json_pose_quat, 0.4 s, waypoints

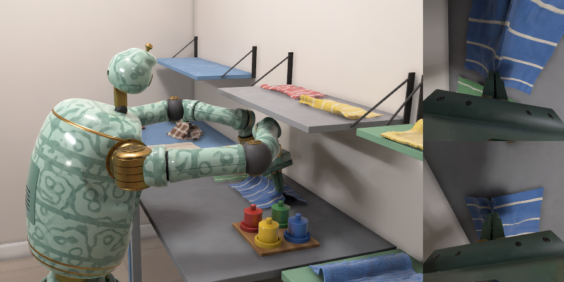R 667 -89 836, 28 0 -96, -96 5 -28, 2. L 675 85 835, 29 -2 -96, -96 3 -29, 2. Base. Camera -149 -1397 1408, 38 89 -26, 92 -39 1
{"right": {"position": [0.667, -0.089, 0.836], "rotation": [0.102, -0.683, 0.717, -0.097], "gripper": 0.002}, "left": {"position": [0.675, 0.085, 0.835], "rotation": [0.098, -0.687, 0.712, -0.107], "gripper": 0.002}, "base": [0.000, 0.000, 0.000]}

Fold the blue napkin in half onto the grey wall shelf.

{"right": {"position": [0.662, -0.089, 0.857], "rotation": [0.186, -0.664, 0.701, -0.180], "gripper": 0.000}, "left": {"position": [0.670, 0.085, 0.856], "rotation": [0.179, -0.668, 0.696, -0.195], "gripper": 0.000}}
